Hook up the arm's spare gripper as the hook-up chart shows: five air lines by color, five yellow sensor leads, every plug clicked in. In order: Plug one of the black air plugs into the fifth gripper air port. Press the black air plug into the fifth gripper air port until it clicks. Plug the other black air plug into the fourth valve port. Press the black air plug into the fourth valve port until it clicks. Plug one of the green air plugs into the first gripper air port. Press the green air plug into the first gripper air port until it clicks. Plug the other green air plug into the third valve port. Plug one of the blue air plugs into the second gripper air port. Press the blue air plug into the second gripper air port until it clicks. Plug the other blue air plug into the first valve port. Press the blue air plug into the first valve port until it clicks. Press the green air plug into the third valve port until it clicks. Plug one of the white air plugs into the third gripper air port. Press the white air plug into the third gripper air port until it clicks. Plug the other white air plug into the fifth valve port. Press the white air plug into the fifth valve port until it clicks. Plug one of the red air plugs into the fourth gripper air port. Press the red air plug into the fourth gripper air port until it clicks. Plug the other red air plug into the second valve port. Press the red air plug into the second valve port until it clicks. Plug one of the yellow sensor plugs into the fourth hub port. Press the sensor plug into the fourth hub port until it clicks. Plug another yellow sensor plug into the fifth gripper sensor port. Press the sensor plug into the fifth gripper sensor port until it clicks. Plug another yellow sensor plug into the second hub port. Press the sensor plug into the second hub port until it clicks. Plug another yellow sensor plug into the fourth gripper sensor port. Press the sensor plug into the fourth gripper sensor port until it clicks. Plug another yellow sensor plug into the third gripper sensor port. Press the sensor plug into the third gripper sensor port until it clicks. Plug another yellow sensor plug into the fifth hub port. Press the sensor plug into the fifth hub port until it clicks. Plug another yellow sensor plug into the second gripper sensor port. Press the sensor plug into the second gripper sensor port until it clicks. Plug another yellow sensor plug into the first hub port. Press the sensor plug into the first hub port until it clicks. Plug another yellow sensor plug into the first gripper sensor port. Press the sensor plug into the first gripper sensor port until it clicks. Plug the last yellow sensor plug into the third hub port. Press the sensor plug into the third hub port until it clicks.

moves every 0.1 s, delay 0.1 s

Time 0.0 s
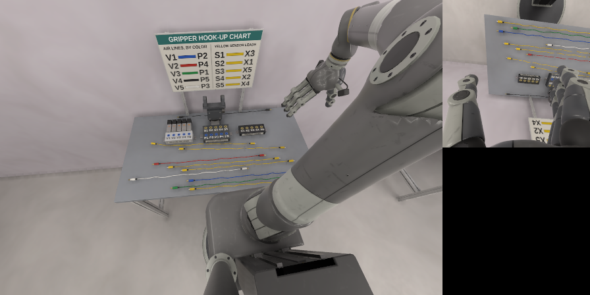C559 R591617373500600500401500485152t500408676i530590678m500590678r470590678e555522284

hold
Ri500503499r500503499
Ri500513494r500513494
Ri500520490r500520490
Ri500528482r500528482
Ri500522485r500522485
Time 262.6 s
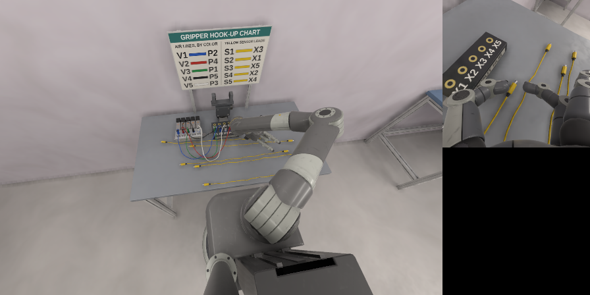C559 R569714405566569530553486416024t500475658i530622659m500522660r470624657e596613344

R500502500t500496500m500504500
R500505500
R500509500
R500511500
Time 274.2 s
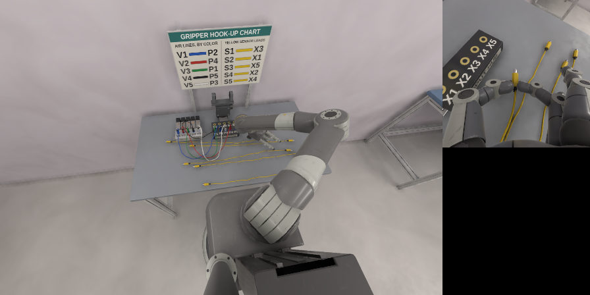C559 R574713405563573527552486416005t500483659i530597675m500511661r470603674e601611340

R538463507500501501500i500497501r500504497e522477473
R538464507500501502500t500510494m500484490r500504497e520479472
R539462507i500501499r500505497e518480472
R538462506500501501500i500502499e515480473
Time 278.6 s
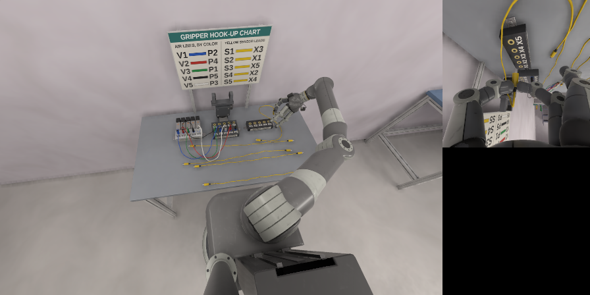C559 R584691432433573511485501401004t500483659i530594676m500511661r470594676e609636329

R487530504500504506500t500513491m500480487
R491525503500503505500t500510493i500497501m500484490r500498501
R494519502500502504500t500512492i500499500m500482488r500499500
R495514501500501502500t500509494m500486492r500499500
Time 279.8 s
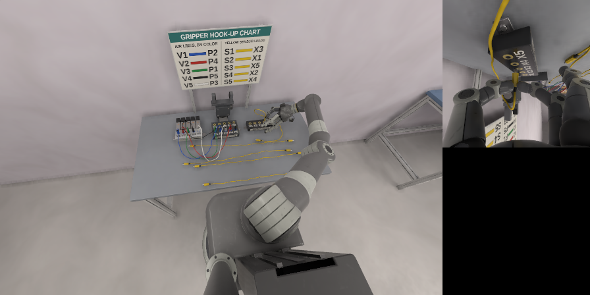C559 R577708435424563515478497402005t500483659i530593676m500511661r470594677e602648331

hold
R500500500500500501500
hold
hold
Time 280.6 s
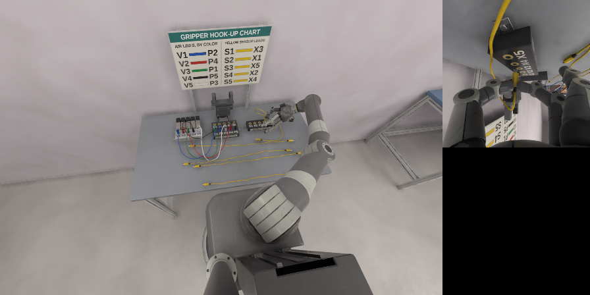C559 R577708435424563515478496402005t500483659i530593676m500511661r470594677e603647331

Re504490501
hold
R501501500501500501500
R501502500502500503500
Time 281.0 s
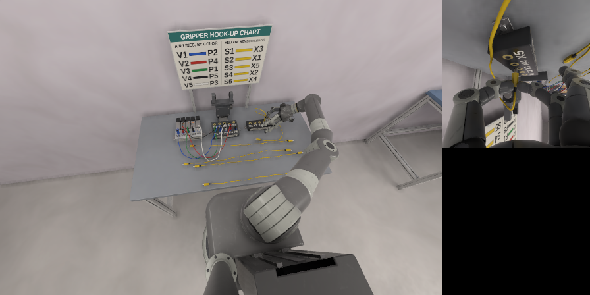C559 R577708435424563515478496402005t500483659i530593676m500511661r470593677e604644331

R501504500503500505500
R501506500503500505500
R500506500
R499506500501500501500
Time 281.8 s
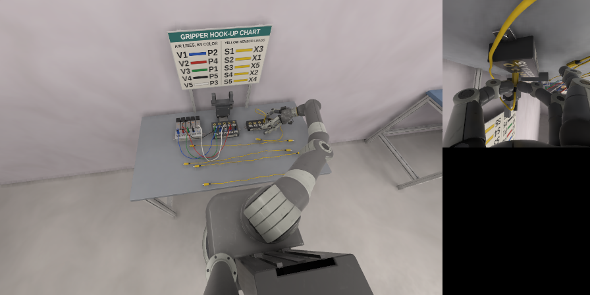C559 R577711435419556518478500402005t500483659i530593676m500511661r470593677e601648333

Rt500514491m500478486
R500504500t500516489m500476483
Rt500517488m500473481
Rt500518487m500472479
R500503500t500512493m500480488
R500501500t500503499m500495498
R499500500499500499500t500499500m500501500
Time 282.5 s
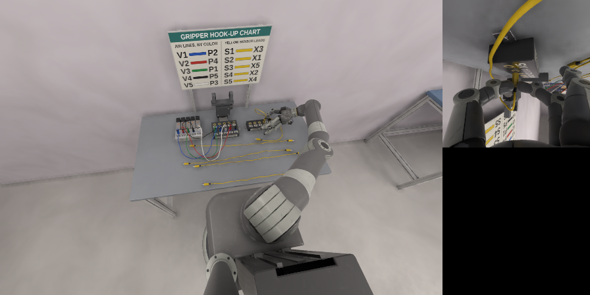C559 R577712435419556518478500402005t500483659i530594676m500511661r470594676e601647333

R498499500498500496500t500497500m500503500
R497499501497500493500t500496500m500504500e505495495
R496498501496500490500t500494500i500504498m500508500r500504498e505496496
R495497501496500488500t500495499i500516491m500508499r500517491e507494495
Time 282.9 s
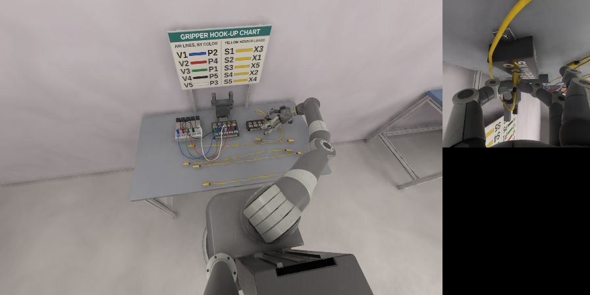C559 R577712435423561516478498402009t500481659i530594676m500513661r470594676e602646332

R496497501496500490500t500498499i500517491m500506499r500520489e504494498
R498498501497500493500i500516490m500502499r500517490e500497500
Ri500515490r500513490
Ri500513490r500511492
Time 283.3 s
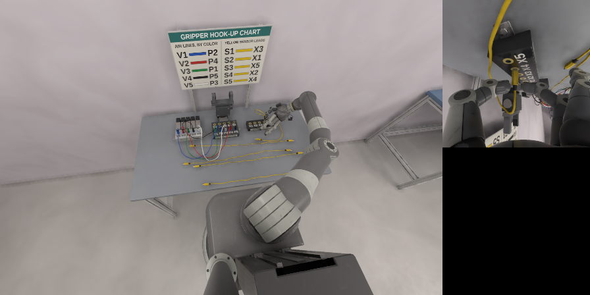C559 R575711436433573512478496403020t500477658i530611668m500520660r470613666e604644331

Rr500509493
Ri500504496
Ri500505496
Ri500505496
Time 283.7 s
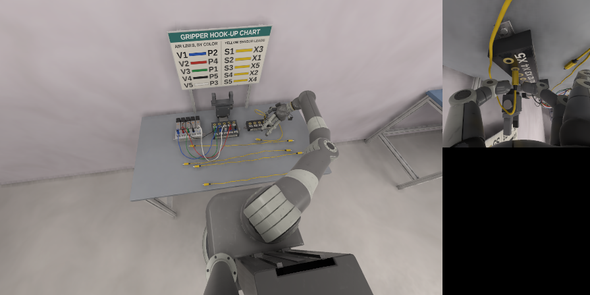C559 R575711436433573512478496403019t500478658i530620661m500520660r470624658e604644331

R499499500r500502498
R499499501i500501499
hold
Rr500503497
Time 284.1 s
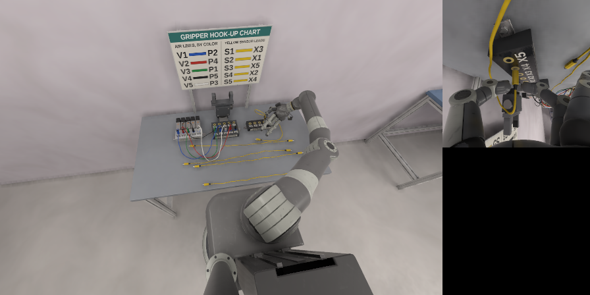C559 R575711436433573512478496403019t500478658i530624658m500520660r470622659e604644332

hold
Rt500502500m500498500r500502498
Rt500505500m500495500
R499500500m500495500
Rt500504500m500495500r500503497
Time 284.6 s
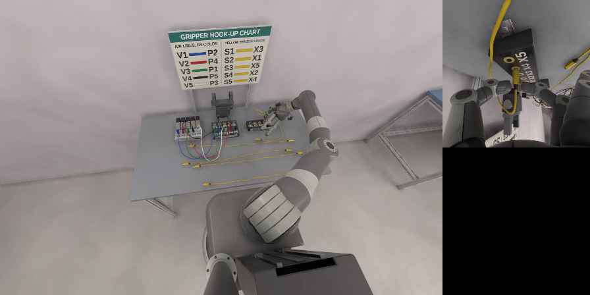C559 R575711436433573512478496403014t500480658i530623658m500518660r470622660e603644332

Rt500504500m500495500
Rm500495500
Rt500500499m500498499
Rt500505496i500499501m500490494r500501499
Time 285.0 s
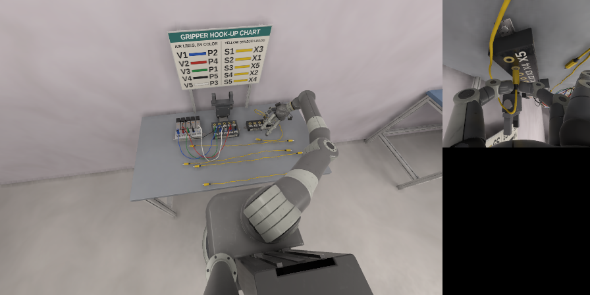C559 R575711436433573512478496403007t500483659i530623658m500514661r470621660e603644332

Rt500510493i500495504m500482488r500498502
Rt500514491i500492507m500477484r500494505
Ri500491507m500478486r500492506
Rt500512493i500492506m500482489r500491507
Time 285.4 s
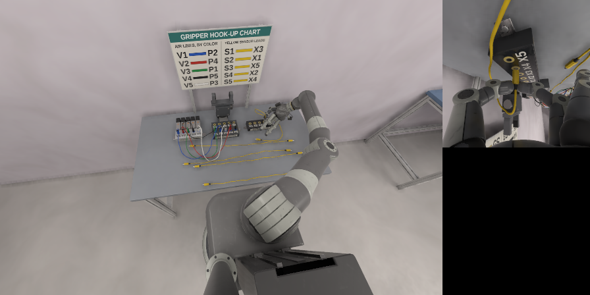C559 R575711436433573512478496403006t500483657i530619662m500512659r470618663e604644332

Rt500508496i500492506m500487493r500491506
Ri500492505r500493504
Ri500493504
Ri500497502r500495503
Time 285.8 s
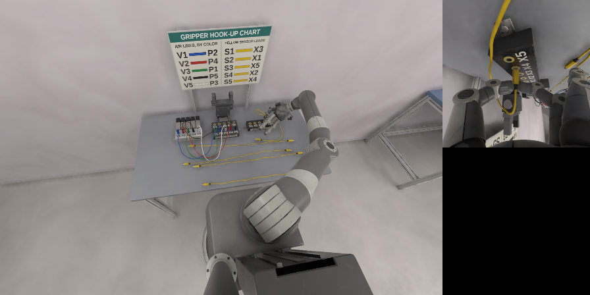C559 R575711436433573512478496403005t500483658i530608670m500512660r470606671e603644332

R500502500i500495503r500494503
R501504500
R501506499t500509495i500498501m500486492
R501509499t500511494i500499500m500483490r500496502
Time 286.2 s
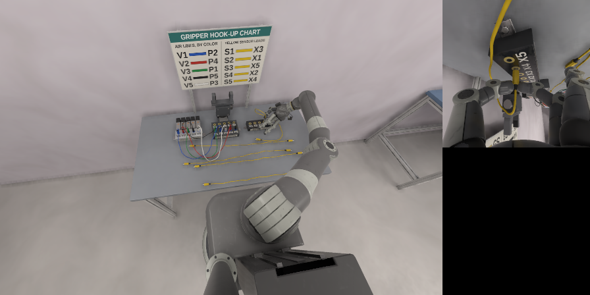C559 R575711436433573512478496403005t500483657i530602673m500512660r470600674e603644332

R501512499t500512493i500499500m500480488r500496502
R500513499t500514492i500498501m500478486
R499511500t500515491i500496502m500475484r500497501
R500507499t500516490m500473482
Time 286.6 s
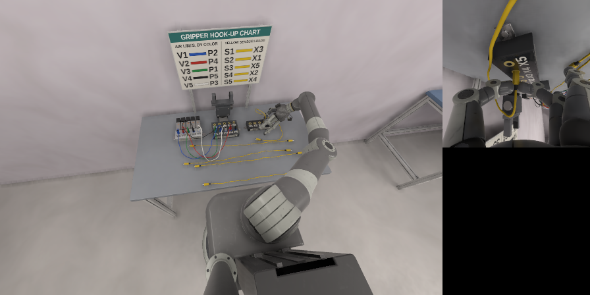C559 R575713436433573513478496403006t500484657i530601674m500513659r470596676e603645333

R500504499
R500501500i500498501
R500498500i500498501
hold
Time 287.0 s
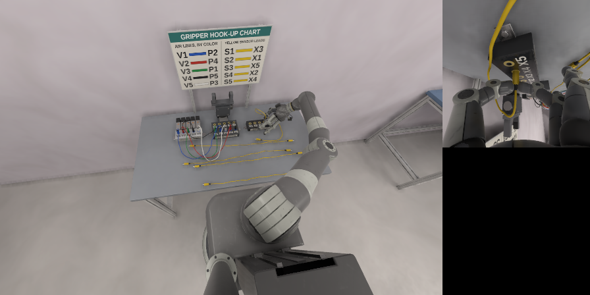C559 R575712436433573512478496403005t500484657i530598675m500512660r470595676e603645332

R500498500t500515491i500498501m500476484r500499500
Rt500511493i500497501m500481488r500496502
Rt500508495i500496501m500487492r500495502
Rt500508496i500498501m500488493r500498501
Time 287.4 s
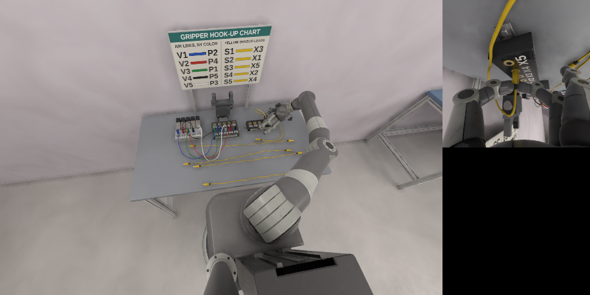C559 R575712436433573512478496403005t500483658i530595677m500512660r470593677e603645332

Rt500507496i500499500r500501500
Rt500503498m500495497r500501499
Rt500499500i500501500m500500499
Rt500498500i500501500m500502500
Rt500497500m500503500
Rt500495500m500504500
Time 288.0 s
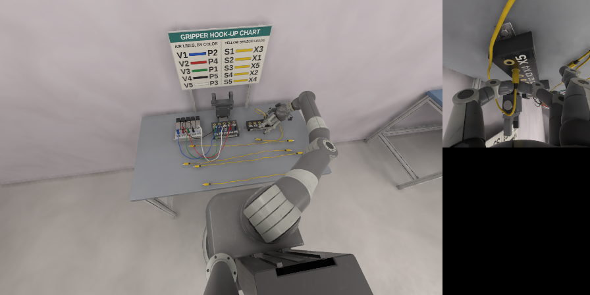C559 R575712436433573512478496403007t500483658i530595677m500513660r470592677e603644332

Rt500492500i500511494m500509500r500511495
Rt500494500i500520488r500522488
Ri500521487r500520489
Rt500499500i500516489r500516490
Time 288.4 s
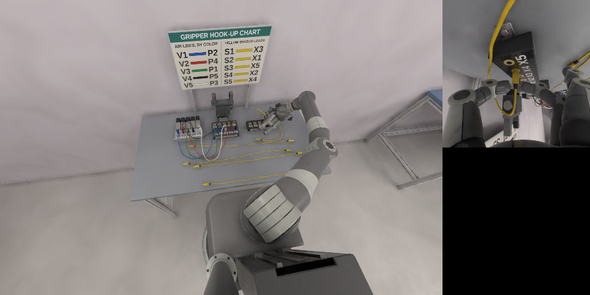C559 R575712436433573512478496403020t500476658i530603672m500520660r470601673e603644332

Ri500512491r500511492
Ri500509493r500509493
R501499499r500507495
R505496499i500503497r500505496
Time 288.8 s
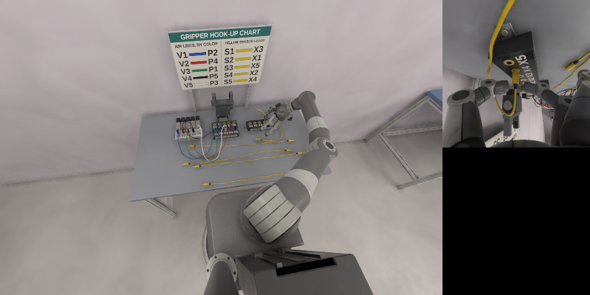C559 R575712436433573512478496403024t500475657i530621660m500522660r470618662e603645332

R508493498r500504497
R512490498i500501499
R517486497
R519479496
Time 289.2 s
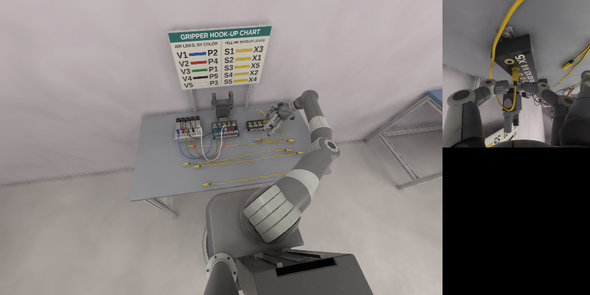C559 R579709435433573512478496403024t500475658i530624657m500522660r470625657e604643331

R519472496e505492497
R516466495e507490496
R511464494e509486494
R502466489499499500500e513487488
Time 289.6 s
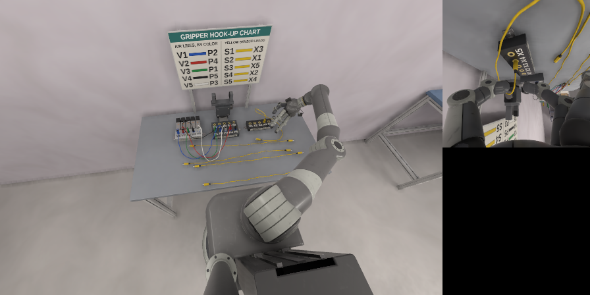C559 R587697433433573512478496403024t500475658i530625657m500522660r470625657e607638330

R492474482498499500500e517491481
R482486474497499501500e518501475
R474496467496498502500
R470505463496498502500
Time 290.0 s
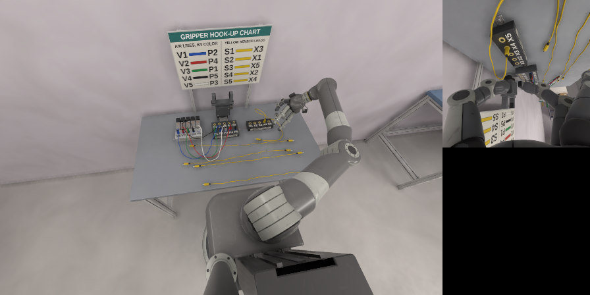C559 R584685425433574510478494403024t500475658i530625657m500522660r470625657e615635321

R470511463496498501500
R473518467497498502500e507518476
R478525473497499502500e502523482
R484532481
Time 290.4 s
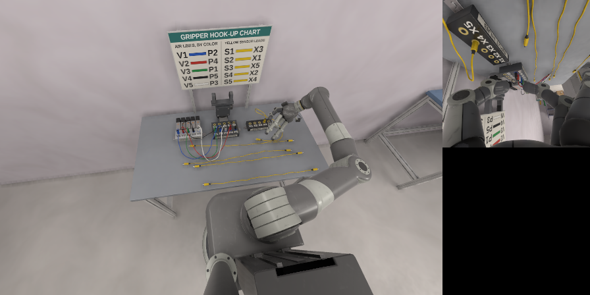C559 R573689411433574506480490403024t500475658i530625657m500522660r470625657e621641307

R489538487498499501500
R492538491
R494534494
R496525495
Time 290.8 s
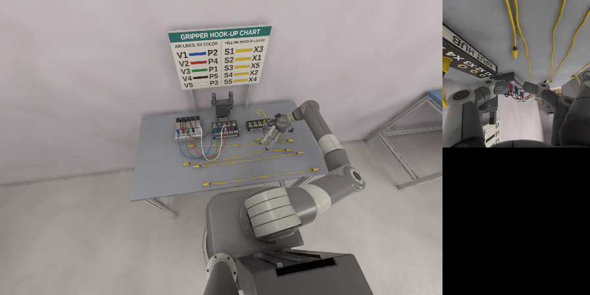C559 R567706403431572503481486403024t500475658i530625657m500522660r470625657e620650302

R498516497e500501499
R499508498e502496500
hold
hold
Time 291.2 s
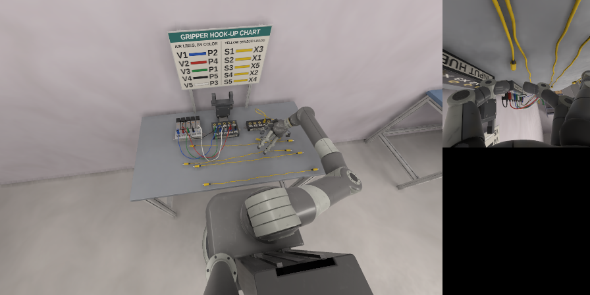C559 R565714402431572503481486403024t500475658i530625657m500522660r470625657e619652302

R500503500
R500507500
R500511500e499500502
R501514500e499500503
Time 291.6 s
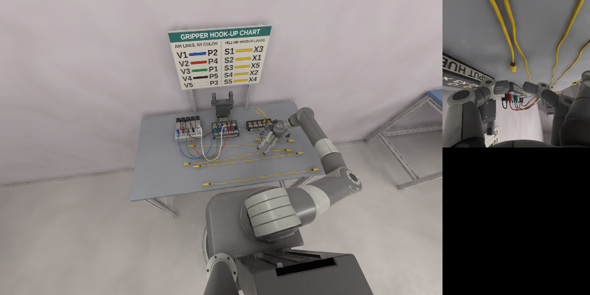C559 R565715401431573503481486403024t500475658i530625657m500522660r470625657e619652302

R501516500e499500504
R500516500e499501502
R500513500e499500503
R499509500e499500503
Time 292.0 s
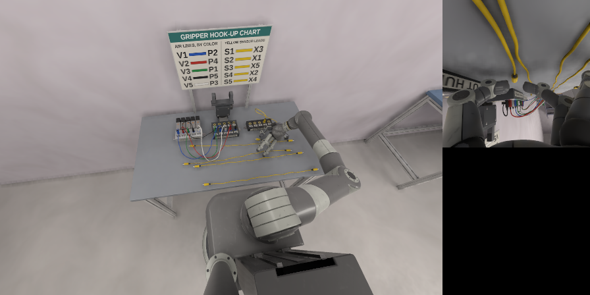C559 R566721402431572503481486403024t500475658i530625657m500522660r470625657e618653303

R500505500e500499502
R501504499
R501503499
hold
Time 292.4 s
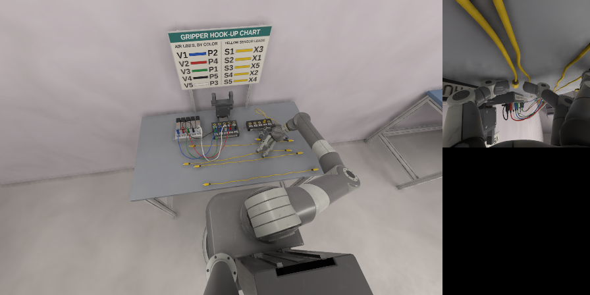C559 R566725402431572503481486403024t500475657i530625657m500522660r470625657e618652304

Rt500500501
hold
Rt500503501m500496500
Rt500504501m500495500
Rm500495500
Rt500503501m500495500
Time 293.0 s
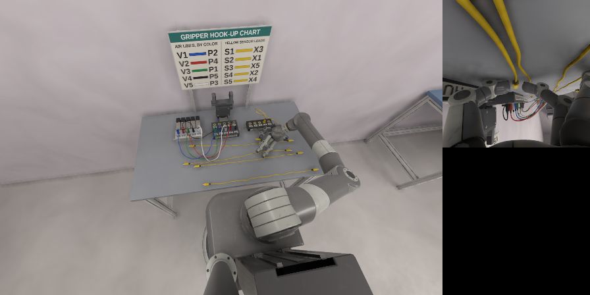C559 R566725402431573503481487403019t500478657i530625657m500520660r470625657e618652303

Rt500503501m500495500
Rm500495500
R499502499499499500500t500503500m500495500
Rt500504500m500495500
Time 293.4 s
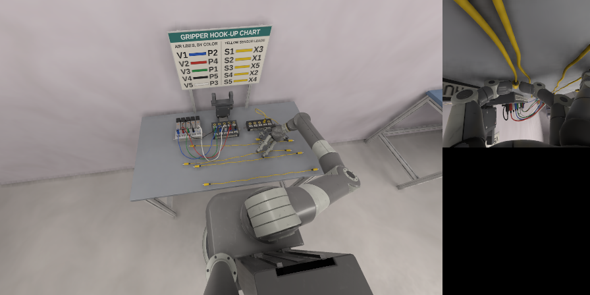C559 R566725402431573503481487403010t500481658i530625657m500514660r470625657e618652303

Rt500504500m500499500
Rt500501499i500498502m500495497r500498502
Ri500496504r500495504
Rt500502498i500494505m500492496r500494505
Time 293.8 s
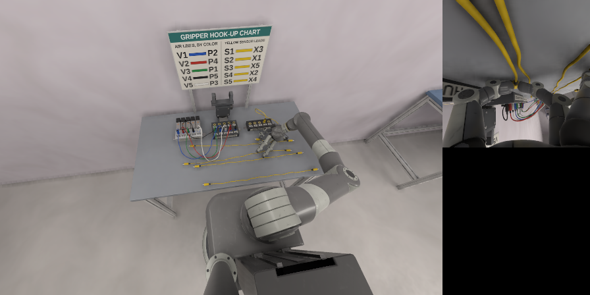C559 R566725402431573503482486403006t500483658i530624657m500513661r470625657e618652304

Rt500503499r500495504
Rt500504498m500492496r500495504
R500501500t500505498i500495504m500491496r500495504
R500499500i500494504m500490495r500495504
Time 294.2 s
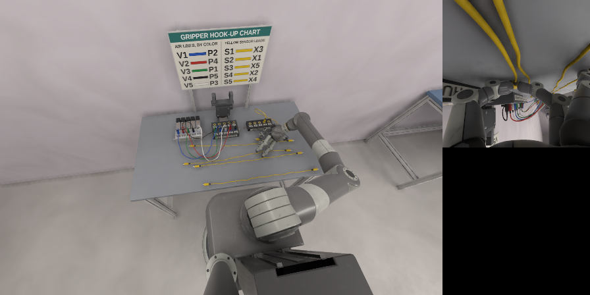C559 R566725402431573502482486403006t500482657i530620661m500512660r470619662e618652304

R500495499
R500488498501500499500t500507497i500494504m500489494r500497502
R500481496501499498500i500496503m500489494r500497502
R499471492502498496500t500508496i500495503m500488493r500496503e510483491
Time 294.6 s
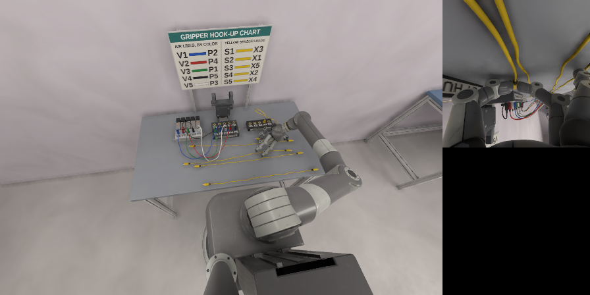C559 R566722401432573502482486403005t500482658i530614665m500511660r470614666e619650303

R498463488503496494500t500508496i500493504m500487493r500493504e513476487
R497457483503495492500t500509495i500492505m500486492r500492505e514470486
R496452480504494491500
R496451479504493490500t500510495i500495503m500485491r500494503
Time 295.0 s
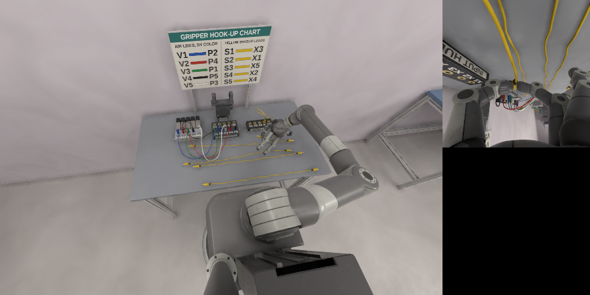C559 R565707396439579503486492401005t500483658i530607670m500511660r470607670e625640298

R497450478504492490500t500510494m500484490r500496502e510456488
R497450478504492490500i500499501r500499501e507459488
R496450478504493490500t500511494i500501500m500483490r500502499e505458488
R496451478504493490500t500511493m500482489e502455488
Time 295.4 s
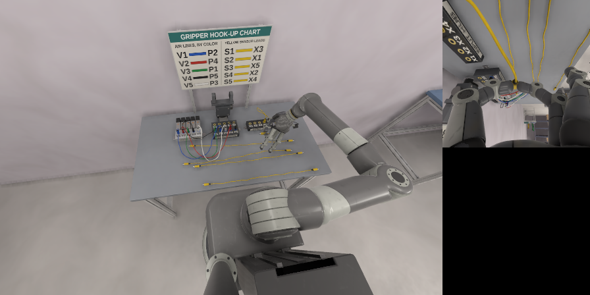C559 R564688387451587503494500400005t500483658i530602672m500511660r470601673e630621291

R496451478504493490500t500512493e500456487
R496451478504493490500m500481488e497456487
R496449478504492490500e495454485
R496450478504492489500t500513492i500499500m500479487r500499500e492455486
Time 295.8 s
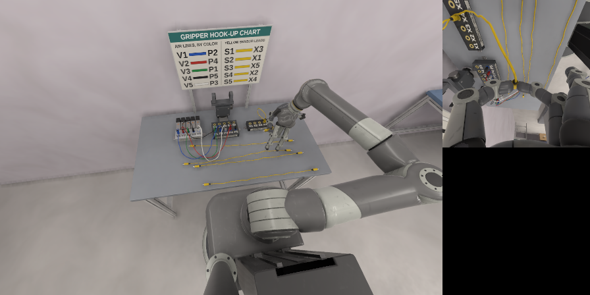C559 R563663376467594506506509401005t500483658i530604672m500511661r470603672e630601284

R497450478504493489500e490457484
R496451478503493490500t500514491i500498501m500478486r500498501e488458483
R496451478503493490500e486460482
R496452480504493490500t500515490i500498501m500477484r500498501e485463481
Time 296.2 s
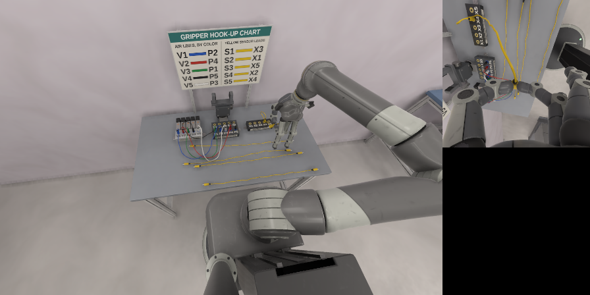C559 R562641366483598510519514403005t500483658i530602672m500511661r470602672e626582276

R495456482504493490500e484467483
R493468490504493490500t500516489i500497501m500476483r500497501e486474493
R491483501504493490500e489481506
R487502514504493490500t500515490i500497502m500477484r500497502e492488522
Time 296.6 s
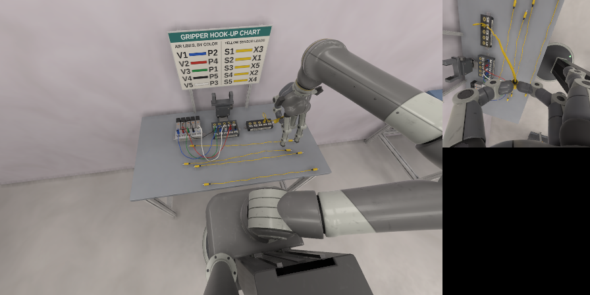C559 R560623359497599517531517407005t500483658i530600674m500511661r470600673e620568269

R485519524504494490500t500513492i500495503m500481488r500495503e494494535
R483529531504494490500t500510494i500494503m500486491r500494503e493497544
R482534534504494491500t500511493i500496502m500483490r500496502e491500549
R481536535505494491500t500513492m500480488e489502550
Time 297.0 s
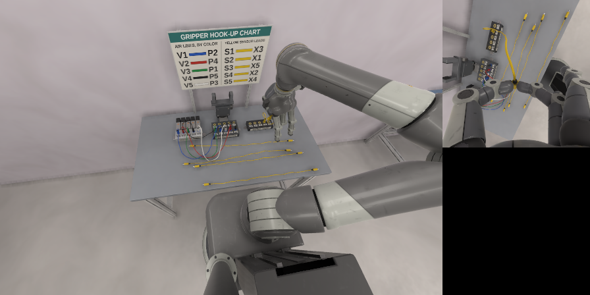C559 R554630368511597523543516411005t500483658i530595676m500511661r470595676e616564283

R482536535506494491500t500515490m500478485r500501500e486504550
R482536535506494491500t500516489i500501499m500476483e483507551
R481536535506494491500t500518488m500473481e481510551
R481536535505493490500e478513551
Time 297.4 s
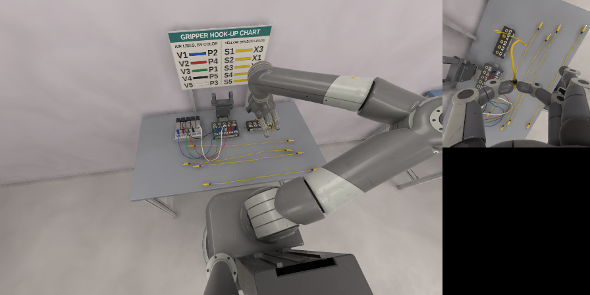C559 R546646384522593530553514417005t500483658i530594677m500511661r470594677e609565306

R482537535505493490500e476517550
R482537535506494491500e475520547
R482537535506494491500e474523545
R482537535505494491500e472527543
